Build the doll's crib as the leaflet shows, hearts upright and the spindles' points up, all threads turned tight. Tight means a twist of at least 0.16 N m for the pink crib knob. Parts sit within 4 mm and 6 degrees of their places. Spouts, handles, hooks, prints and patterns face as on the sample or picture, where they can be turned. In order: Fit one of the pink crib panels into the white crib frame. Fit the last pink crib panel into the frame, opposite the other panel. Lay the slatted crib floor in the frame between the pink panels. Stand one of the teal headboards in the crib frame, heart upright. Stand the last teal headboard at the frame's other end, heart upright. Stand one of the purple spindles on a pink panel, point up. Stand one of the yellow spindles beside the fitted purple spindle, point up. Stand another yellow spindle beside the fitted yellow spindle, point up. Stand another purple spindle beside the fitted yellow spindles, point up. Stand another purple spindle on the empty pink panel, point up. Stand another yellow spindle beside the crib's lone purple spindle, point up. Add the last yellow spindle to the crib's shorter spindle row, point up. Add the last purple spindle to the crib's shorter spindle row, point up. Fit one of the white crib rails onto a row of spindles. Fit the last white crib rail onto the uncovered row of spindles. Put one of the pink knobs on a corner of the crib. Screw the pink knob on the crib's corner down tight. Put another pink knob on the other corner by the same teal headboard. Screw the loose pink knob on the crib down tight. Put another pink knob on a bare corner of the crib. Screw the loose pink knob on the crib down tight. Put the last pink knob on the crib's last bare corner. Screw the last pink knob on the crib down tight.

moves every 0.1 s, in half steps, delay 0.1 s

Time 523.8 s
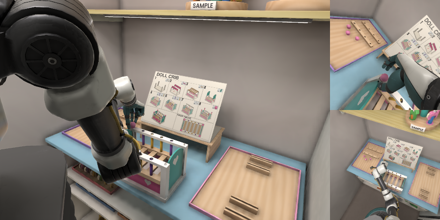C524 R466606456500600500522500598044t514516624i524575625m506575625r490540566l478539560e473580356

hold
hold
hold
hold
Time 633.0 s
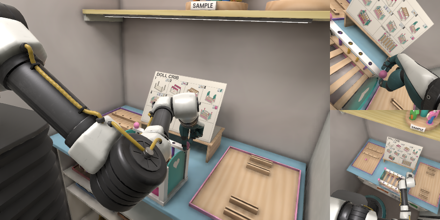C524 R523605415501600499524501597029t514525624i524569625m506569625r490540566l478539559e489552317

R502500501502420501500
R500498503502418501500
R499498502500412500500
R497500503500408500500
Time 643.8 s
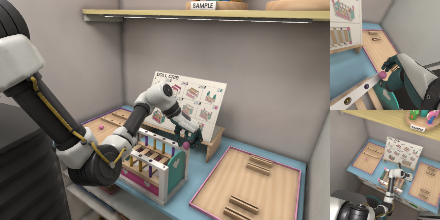C524 R524605415500600499599500511031t515524624i524570625m506570625r490541560l478540555e462581344

R497500500502380501500r500499504l500500502
R497500500502382501500r500500502
R496500502502384501500r500500502l501500502
R496500502502394501500r500500502
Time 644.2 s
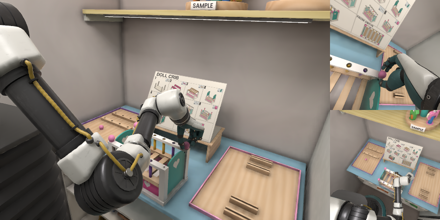C524 R523605415501600499561500579030t515524625i524569625m506569625r490540565l478540557e480564321

R499500502502408501500l500500502
R500500500502418501500l500500502
R502500501502420501500
R502500501502422501500
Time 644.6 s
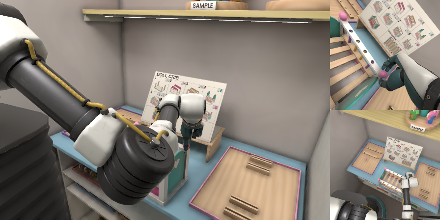C524 R523605415501600499506501600030t515524625i524569625m506569625r490540566l478539559e490551318

R500500500502420501500
R500500500500414500500
R497500503500408500500
R497500503500400500500
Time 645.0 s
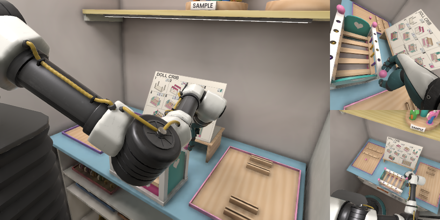C524 R524605415501600500452500588030t515524625i524569625m506569625r490540566l479539559e492554331

R497500503500390500500
R496500502500410500500
R493500502499450502500
hold
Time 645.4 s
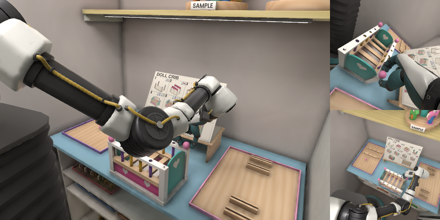C524 R523605416500600501412499548030t515524625i524569625m506569625r490540566l479539559e490557352

hold
hold
R499502502498502499500t500506500i500496500m500495500
R499502502500504500500
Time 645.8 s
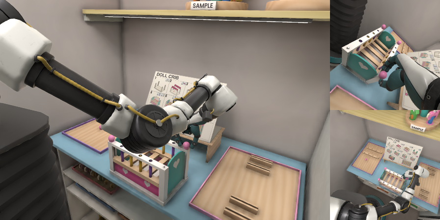C524 R523605415500600500412500547029t515525625i524569625m506568625r490540566l479539559e489557353

R497500500501506498500i500496500m500495500
R498500499501508498500t500500499i500496500m500495500
R498500499500512500500i500496500m500499500
R498502499500520500500i500496500
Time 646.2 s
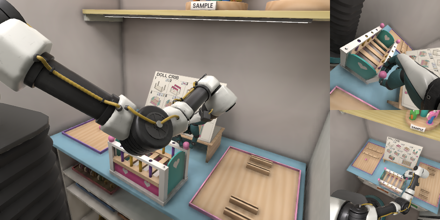C524 R523605415500600500414500552022t515527624i524564625m507564626r490540566l479539559e490557350

R501502498498554499500t501503500i499500500m500498499
R500502497498590499500t501508499i499498499m500495498r500500498l500500499
R500502497500602500500t501512497i499495498m499493497r500500497l501500497
R497502497503596500500t501512497i499493498m499492497
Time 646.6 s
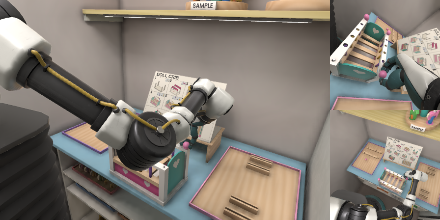C524 R524605415500600499449501586019t515530624i524565625m506564626r490540565l479539558e491554332

R498502499501590498500t501510497r500500497
R497502500500586500500r500500497l500500498
R497502500500584500500l500500498
R499500502503584500500r500500497l500500498
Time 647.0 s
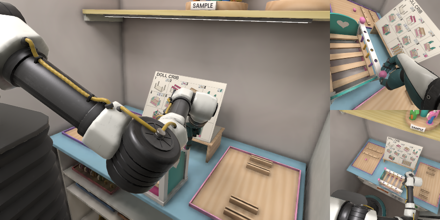C524 R523605415500600499504501600018t515531624i524564625m506564625r490540561l479540555e491551319

R499500502501586498500r500500497l500501498
R499502502501588498500
R499502502500596500500r500501498l500501498
R500500500500608500500
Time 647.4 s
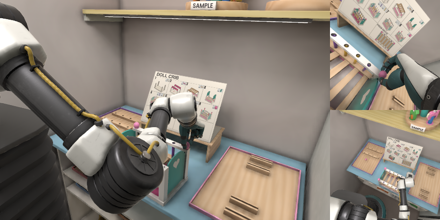C524 R523605415499600500559500581018t515530624i524564625m506563625r490540558l479541553e481563320

R500500500498616499500
R500502500498618499500t500511497r500501499l500501499
R499502502498618499500
R500500500498618499500
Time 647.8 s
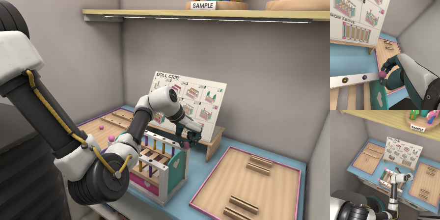C524 R523605415499600501599501516018t515530624i524563625m506562625r490541557l478542552e463580342

R499500502496620499500m500495498r499501499
R499500502496616499500
R497500500498584499500t500510498i499496499m500496499r499501499
R498500499498542499500t501511497i499495498m500495498r500501499
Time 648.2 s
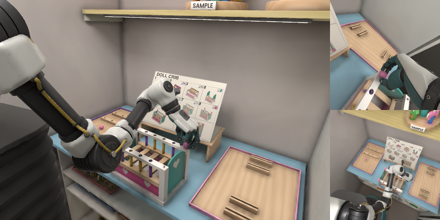C524 R523605415500600500584500445018t514530624i524563625m506563625r490542556l478542551e458579365

hold
Rt501507498i499497499m500496498
Rt501509498
Rt500506499m500497499
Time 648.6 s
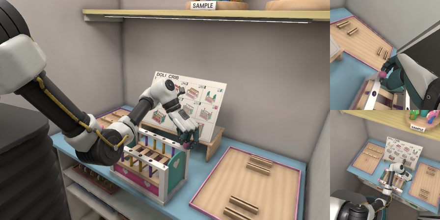C524 R523605415500600500581500441019t514529624i524563625m506563625r490543556l478542551e458579367

R498500499500496500500t500502500i500499500m500499500
R498502499500492500500t500499500i500501500m500501500
R498502499501488498500t500497500i500504500m500504500
R497502500501474498500t500496500i500504500m500504500
R498502499500438500500
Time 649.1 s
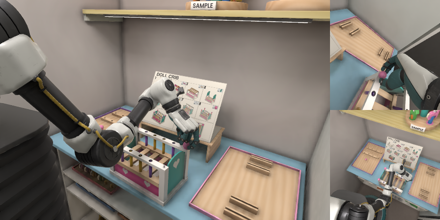C524 R523605415500600500584500446024t515527624i524566625m506565625r490543556l478542551e458579364

R500502500500404500500m500503500r500500501
R498500499500386500500i500501500r500499502l500500503
R497500500500382500500i500501500r500498506l501498505
R497500500500380500500i500501500r500499504l500499503
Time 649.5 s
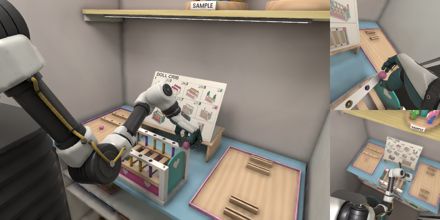C524 R524605415500600499600500505029t514525624i524568625m506569625r490542557l478542553e463580343

R497500500503380500500l501498505
R497500500502380501500r500498503
R496500502502384501500r500498504
R497500503502398501500l500500502
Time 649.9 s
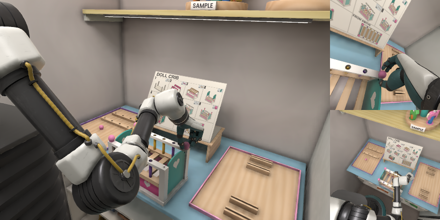C524 R524605415501600499566501576030t514524624i524569625m506569625r490540562l479539558e481564320

R499500502503410503500r500500502
R500500500502418501500r500501501
R500500500502420501500r500501501
R500500503502422501500r500501501
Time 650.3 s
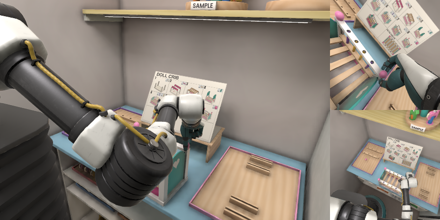C524 R523605415501600499510501599030t514524624i524569625m506569625r490540565l478539559e490551318

R500498503500420500500
R499498502500412500500
R499500502500406500500
R499502502500398500500
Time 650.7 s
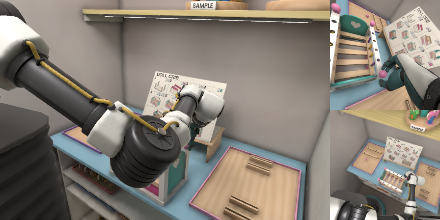C524 R524605415501600500456501590030t514524624i524569625m506569625r490540566l478539559e491554332

R496502502500392500500
R495500503500418500500
R496500502499458502500
hold
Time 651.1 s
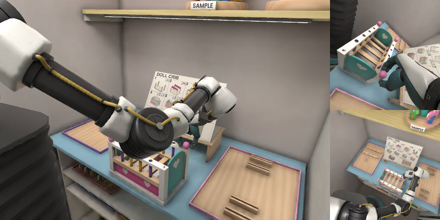C524 R523605416500600501413500549030t514524624i524569625m506569625r490540566l478539559e489557352

R498500496
hold
hold
Rt501505500i500496500m500495500
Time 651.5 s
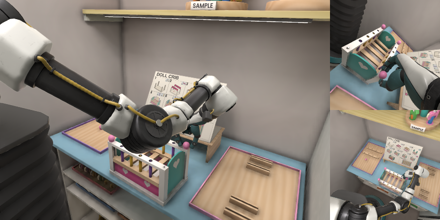C524 R523605415500600500412500547030t514524624i524569625m506569625r490540566l478539559e489557353

R499502502500504500500
R499502502500506500500t501505500i500496500
R497502500501508498500t500499500i500495500m500495500
R497502500501510498500t500499500m500495500
